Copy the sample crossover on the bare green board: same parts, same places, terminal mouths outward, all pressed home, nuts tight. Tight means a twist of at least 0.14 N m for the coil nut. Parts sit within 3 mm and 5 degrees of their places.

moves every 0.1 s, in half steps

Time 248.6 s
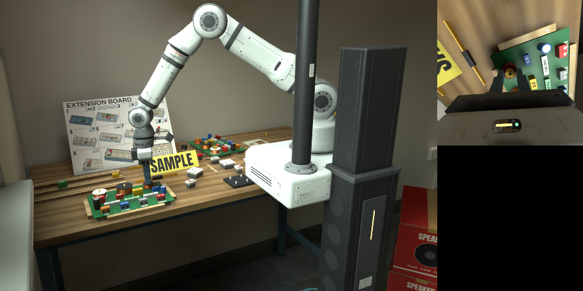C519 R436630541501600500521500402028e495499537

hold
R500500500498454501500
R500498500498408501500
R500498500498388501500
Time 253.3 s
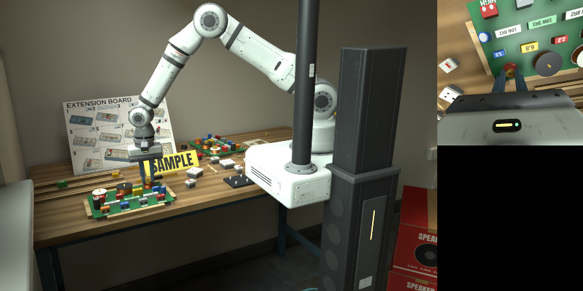C519 R436629541500600500405500468020e496499537

R500500500502604499500
R500500500500604500500
R500500500500606500500
R500500500500606500500
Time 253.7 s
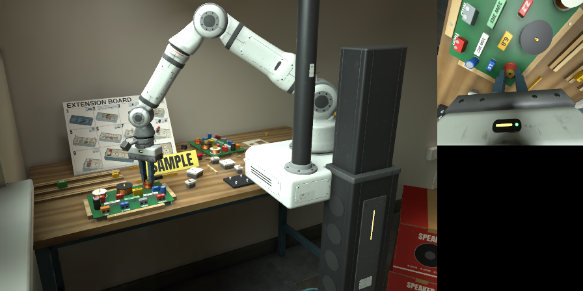C519 R436629541500600500414500550020e496499538

R500500500502604499500
R500500500502604499500
R500500500502604499500
R500500500501604502500
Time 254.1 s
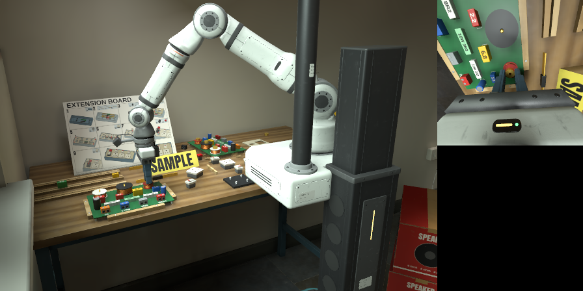C519 R436629541500600500471501596020e495499537

R500500500503604501500
R500500500502604499500
R500498500500604500500
R500498500500604500500
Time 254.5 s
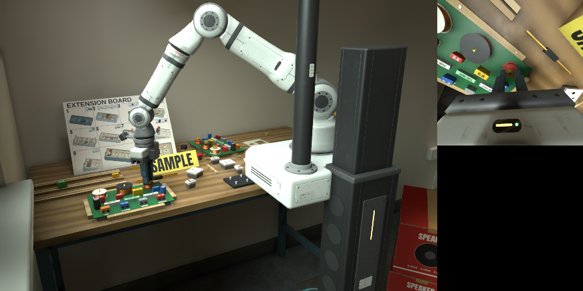C519 R436629541500600500544500590020e496499537

R500498500502604499500
R500498500502596499500
R500498500502586499500
R501498502500576500500
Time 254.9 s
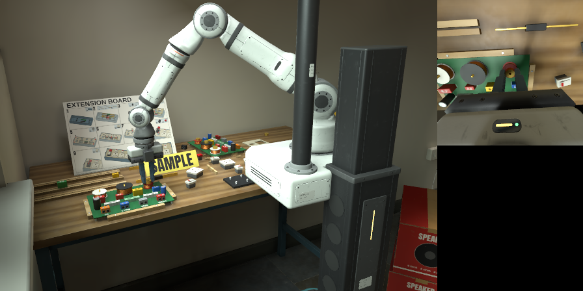C519 R436629541500600500591500541020e496499537

R501498502500564500500
R501498502500538500500
hold
hold
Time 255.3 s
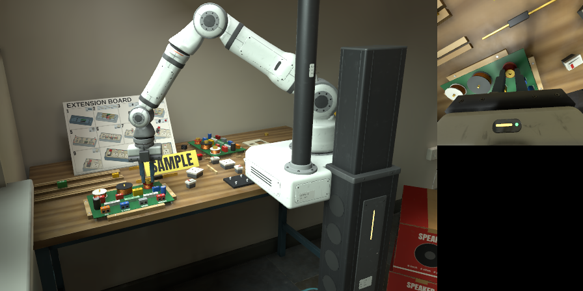C519 R436629541500600499599500512020e496499537

hold
R501498502502532499500
R501498502502558499500
R501498502502546499500
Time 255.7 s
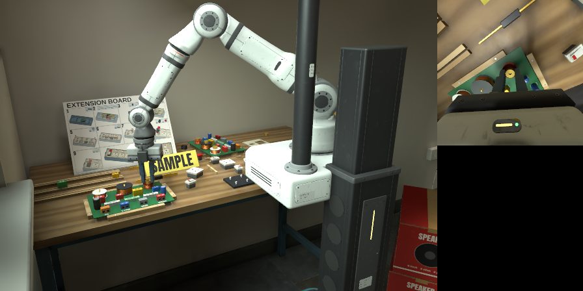C519 R436629541500600500600500498020e496499537

hold
hold
hold
R501498502500500500510
hold
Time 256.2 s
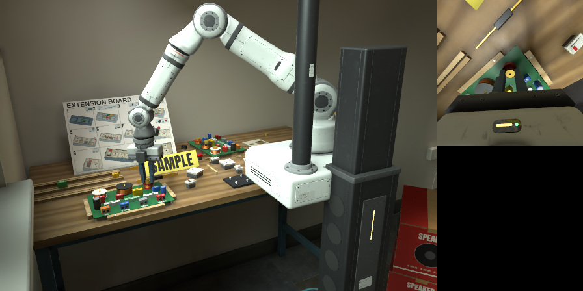C519 R436629541500600500599500484020e496499537

hold
hold
hold
hold
R500494500
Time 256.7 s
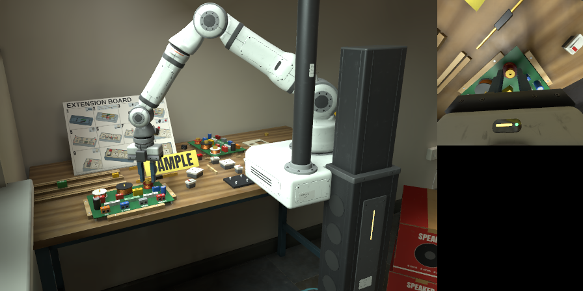C519 R436629542500600500599500484030e496499537

R503482501
R514472517
R534470540
R554478565
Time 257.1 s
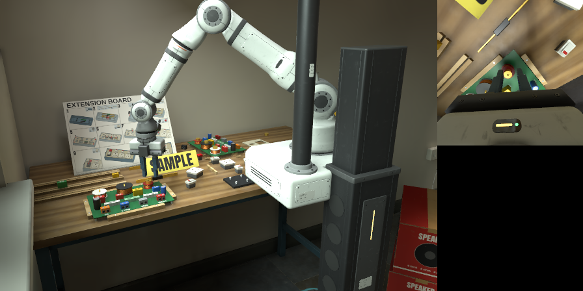C519 R438625544500600500599500484030e499495539

R568488583
R578496595500500500505
R582498598
R582500598
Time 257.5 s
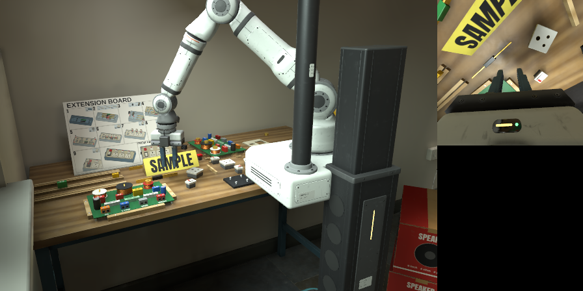C519 R455623564500600500599500484034e507488550

R581500596
R581500596
R581498596
R581500596
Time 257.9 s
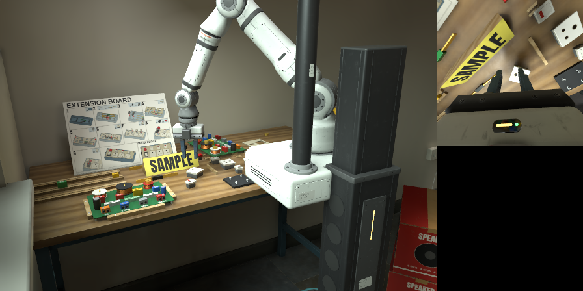C519 R472623584499600500599500484035e515485563

R579500597
R580500599500500500500
R580498599
R580500599
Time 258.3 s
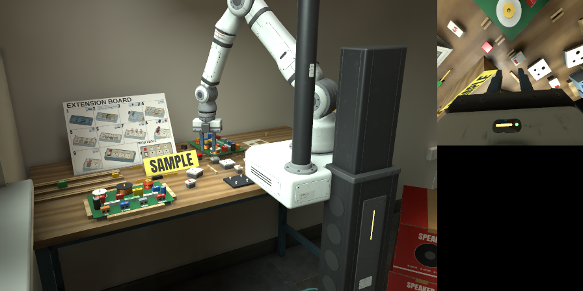C519 R489623604499600500599501484035e525483575

R579500597
R578500599
R576500602
R574500602
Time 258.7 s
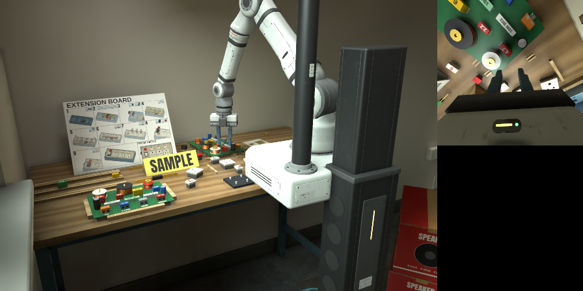C519 R505623625499600500599501484035e535485587

R573500603
R571500605
R569500606
R569500606
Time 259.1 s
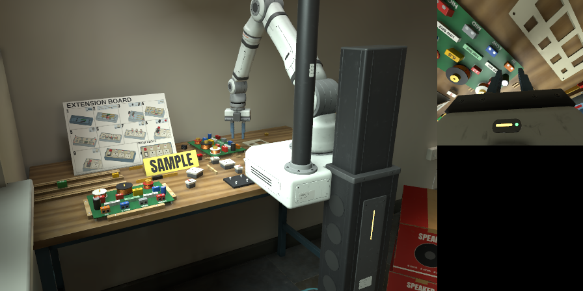C519 R521623647499600500599501484035e545489598

R567500607
R567500607500500500500
R567500607
R567500607
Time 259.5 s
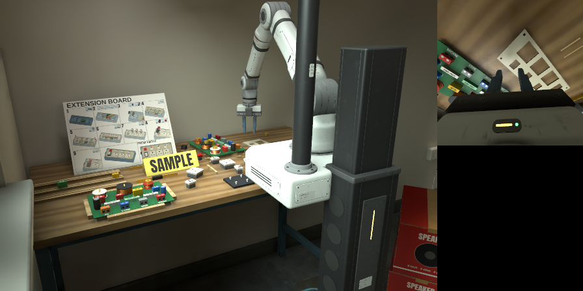C519 R535623669499600499599501484035e554496608

R567500607
R567500605
R567500605
R562506596
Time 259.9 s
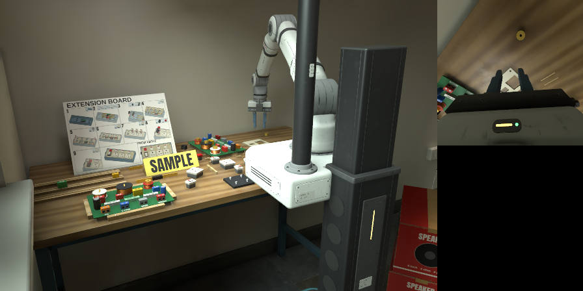C519 R548623688499600499599500484035e562508618

R553516582
R537530557
R521542533
R506540513
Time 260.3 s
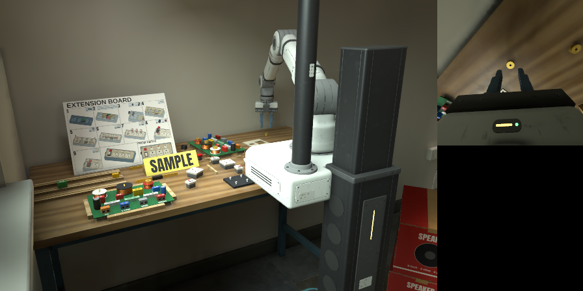C519 R558629703500600499599500484035e567521625

R501528504
R500516500
hold
R499504498
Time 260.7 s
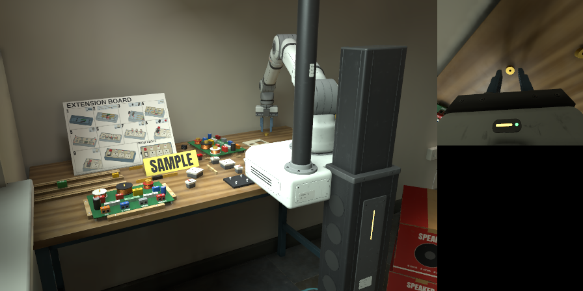C519 R558633704500600500599500484035e567524626

R500500500
hold
hold
hold
R500508500
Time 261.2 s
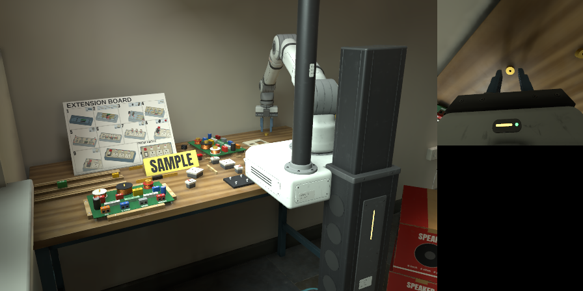C519 R558633704500600500599500484035e567524626

R500516500
R500520500
R500516500
hold
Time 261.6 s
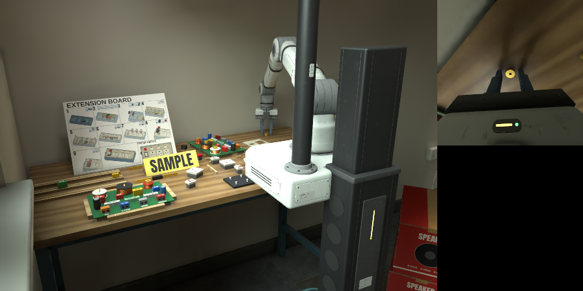C519 R558637704500600500599500484035e567527627

R500502500
R500500500500500500465
hold
hold
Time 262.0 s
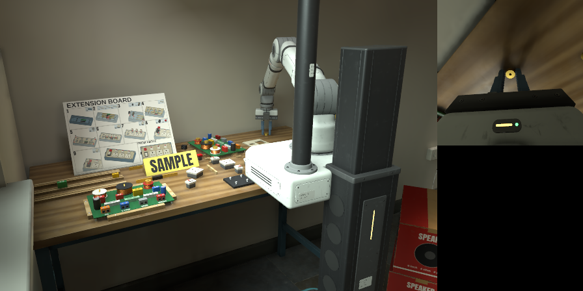C519 R558637704500600500599500484021e567527627

hold
hold
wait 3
R502486499
R502468499
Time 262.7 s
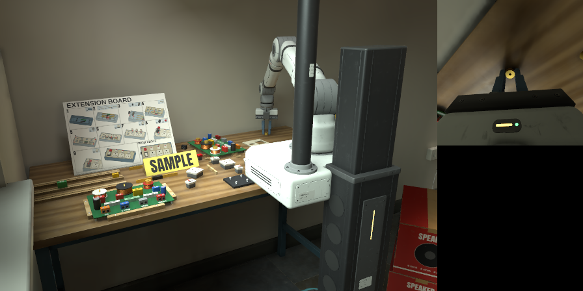C519 R558635704500600500599500484020e567526627

R500444500
R499432496500498500500
R489434485500490500500
R476448466500480500500
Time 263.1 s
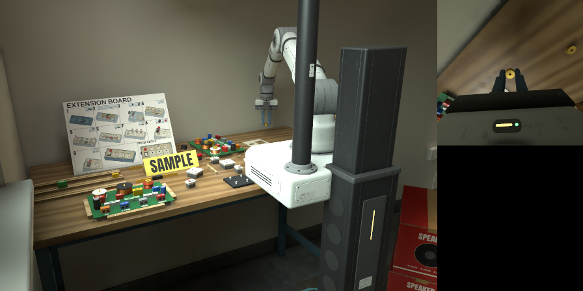C519 R557623702500600500599500489020e567517624

R454468435500472500500
R438484411500464500500
R429494397500460500500
R426498393498458501500
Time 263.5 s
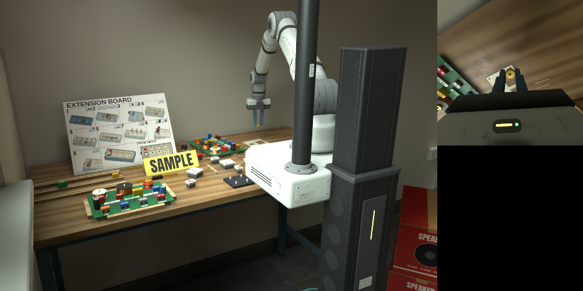C519 R546620687500600501599500511020e560503615

R426498393498458501500
R424498394498458501500
R426498391498458501500
R426500391498458501500
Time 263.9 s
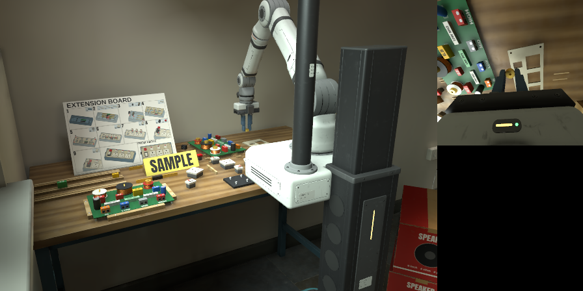C519 R528620662500600500590500544020e551493604

R426500393500458500500
R426498393500458500500
R426498393498458501500
R426498393498458501500
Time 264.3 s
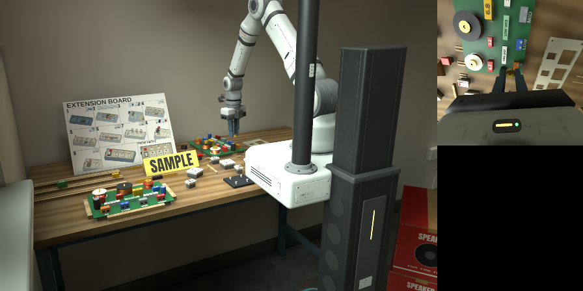C519 R512620639500600500572500569020e542486593

R424500394498458501500
R424500394498458501500
R424500394500458500500
R426498393500458500500
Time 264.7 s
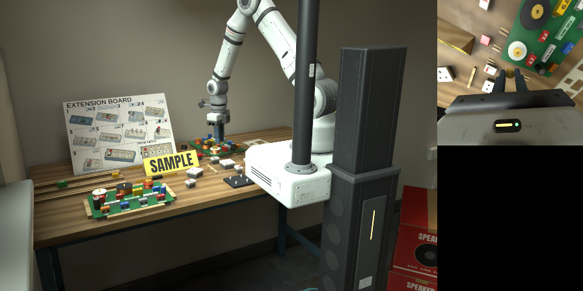C519 R496620617501600501548499588020e532483582

R426498393498458501500
R424500394498458501500
R423500396499458503500
R421500397499458503500
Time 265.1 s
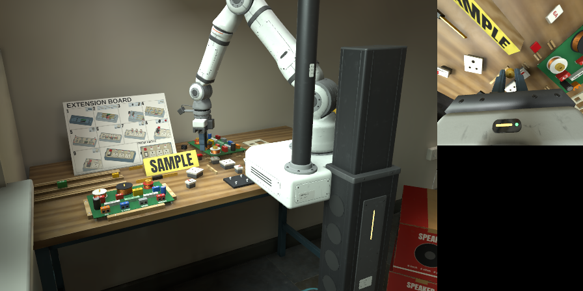C519 R480620595500600500519500598020e523482570

R419498398498458501500
R415500399498458501500
R412500402498458501500
R411500405498458501500
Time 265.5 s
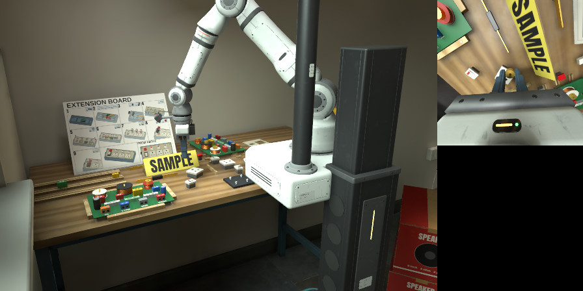C519 R463620574500600500488500599020e513484557

R408500408500458500500
R406500410500458500500
R404500411498458501500
R405500413499458503500
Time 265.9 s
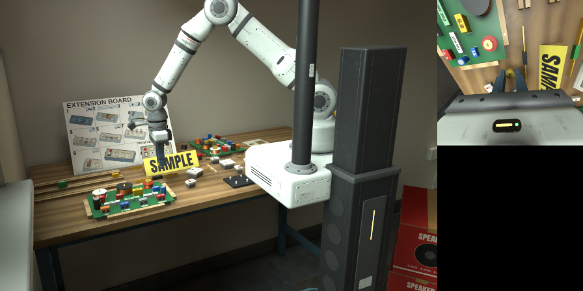C519 R446620558501600500462500593020e504490546

R405500413499458503500
R406500415498460501500
R414502422498464501500
R428506433501468502500
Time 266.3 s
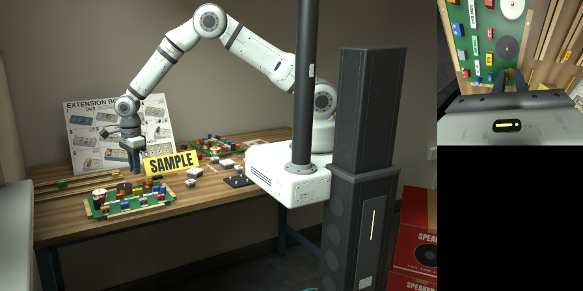C519 R424620538501600500435501576020e495499536

R448512449501476502500
R464518465498484501500
R481518485498492501500
R492516496
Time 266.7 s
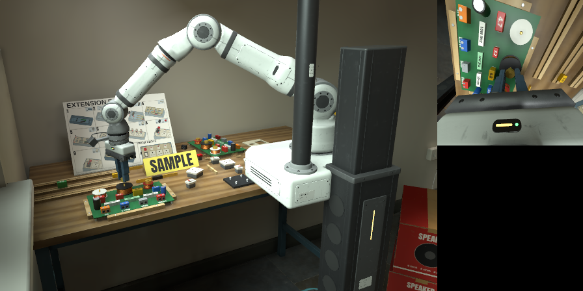C519 R418623532501600500428501569020e491507532

R500510500
R500506500
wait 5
R500500500
R500502500
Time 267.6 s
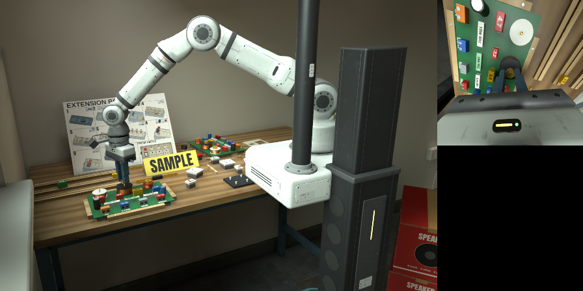C519 R418625532500600500428500569020e490508532

R500506500
R500508500
R500510500
R500512500
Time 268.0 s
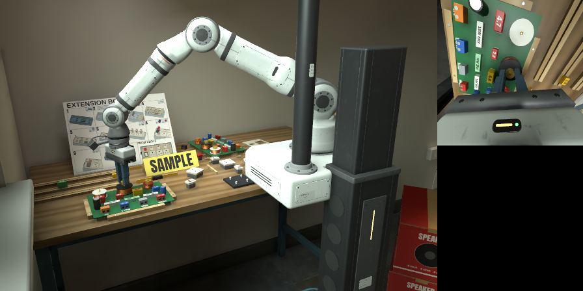C519 R418626532500600500428500569020e489509532

R500512500
R500510500
R500500500
hold
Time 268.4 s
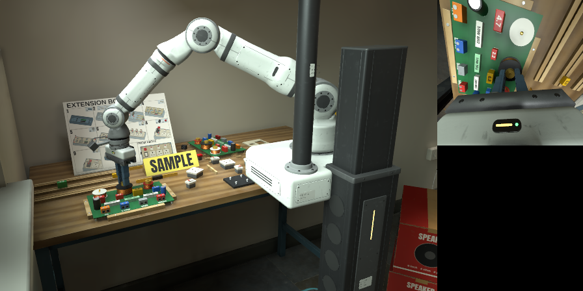C519 R418627532500600500428500569020e489509532

hold
hold
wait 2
R500500500500504500500
R500502500500536500500
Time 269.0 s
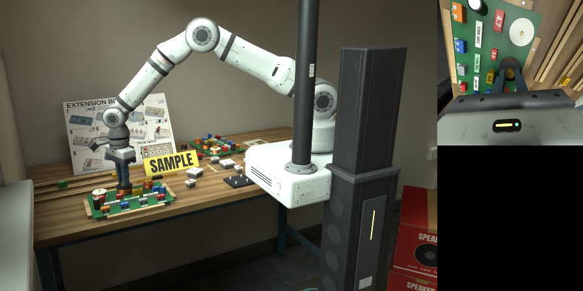C519 R418627532500600500428500570020e489509532

R500502500500572500500
R500502500502594499500
R500502500502598499500
R500502500500598500500
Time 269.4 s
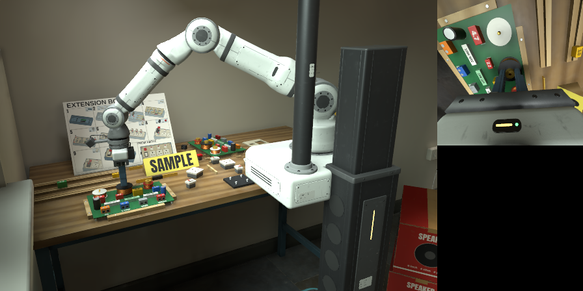C519 R418627532500600500480500598020e489509532

R500502500501600502500
R500502500502600499500
R500502500502598499500
R500502500500598500500
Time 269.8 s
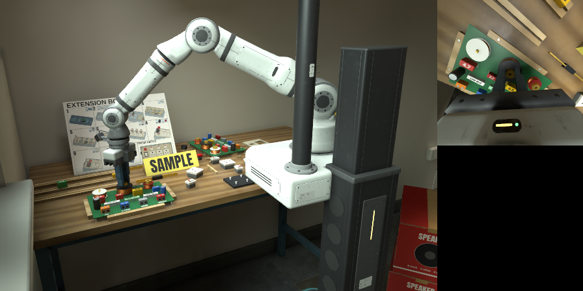C519 R418627532500600500549500587020e489509532

R500502500501600502500
R500502500502600499500
R499502498502598499500
R499502498500598500500
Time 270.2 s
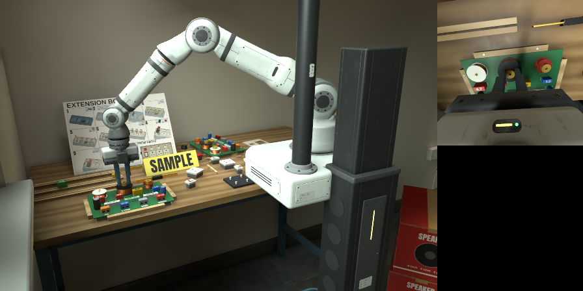C519 R418627532500600500594500534020e489509532

R499502498501598502500
R499502498501598502500
R499500498500598500500
R499502498500598500500
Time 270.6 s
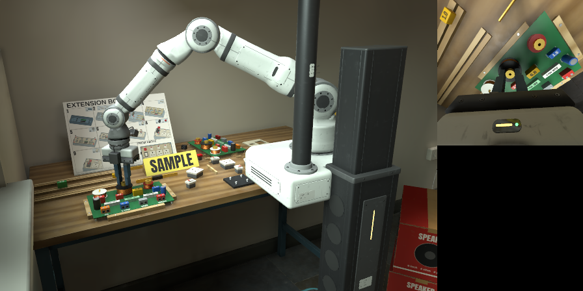C519 R418627532500600500594500465020e489509532

R499502498502598499500
R499502498502600499500
R499502498501600502500
R499502498501586502510
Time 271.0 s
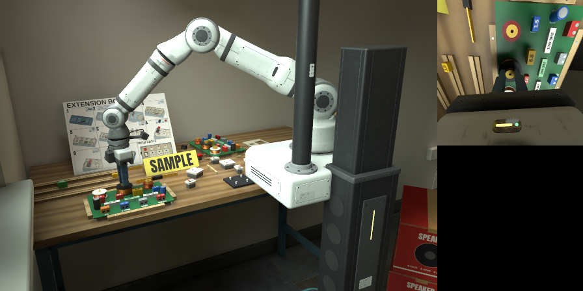C519 R418627532500600500548500412020e489509532

R500500500500550500508
R500500500500518500500
hold
hold
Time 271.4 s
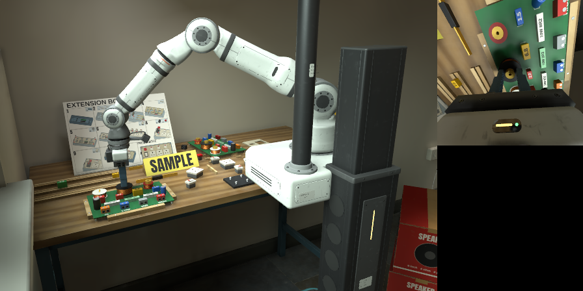C519 R418627532500600500527500404028e489509532

hold
hold
hold
R500500500500454500500
R500500500500408500500
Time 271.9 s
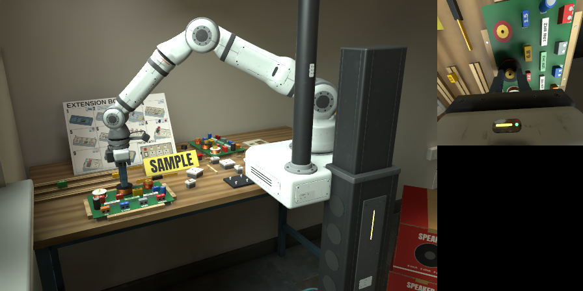C519 R418627532500600500538500407028e489509532

R500500500500388500500
R500500500500386500500
R500498500497386499500
R500498500497386499500
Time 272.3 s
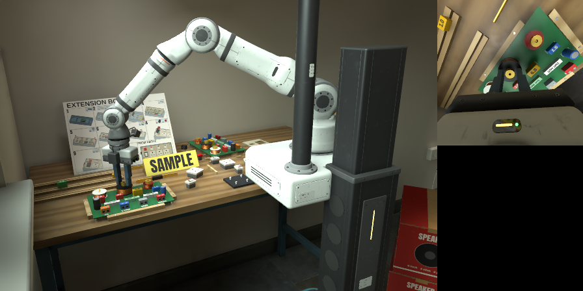C519 R418627532500600500596500474028e489509532

R500500500498386501500
R500500500500386500500
R500500500500386500500
R500500500500386500500
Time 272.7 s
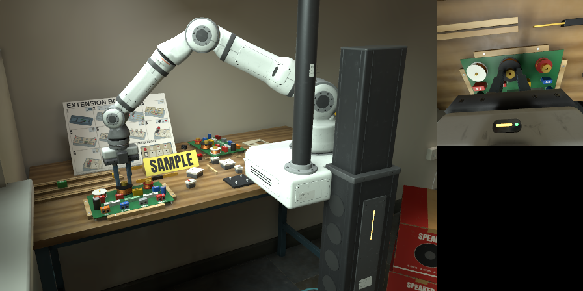C519 R418627532500600500585500553028e489509532

R500500500497386499500
R500498500499386498500
R500500500500386500500
R500498500498386501500
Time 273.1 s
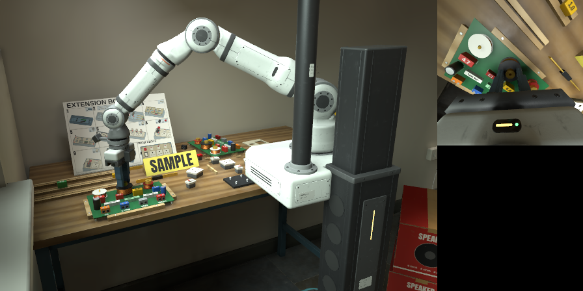C519 R418627532500600500519500598028e489509532

R500498500498386501500
R500500500500386500500
R502500499500384500500
R502500499499384498500
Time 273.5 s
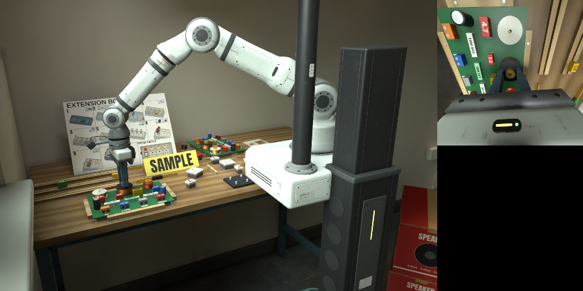C519 R418627532500600500441500581028e489509532

R500498500500386500500
R500500500498386501500
R500498500498386501500
R501500502500386500500
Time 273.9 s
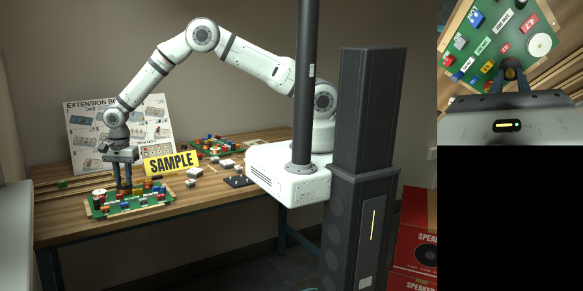C519 R418627532500600500401500512028e489509532

R500500500500386500500
R499500498500386500500
R500500500500386500500
R500500500498386501500
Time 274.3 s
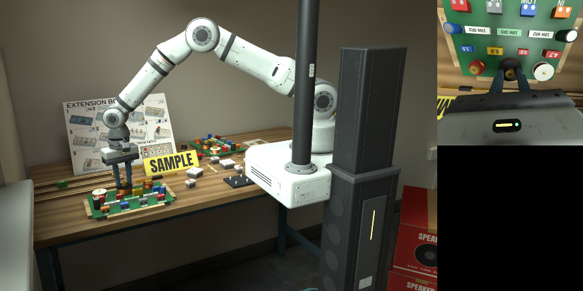C519 R418627532500600500424500435028e489509532

R500498500497386499500
R500498500500394500500
R500500500500432500500
R500500500500472500500
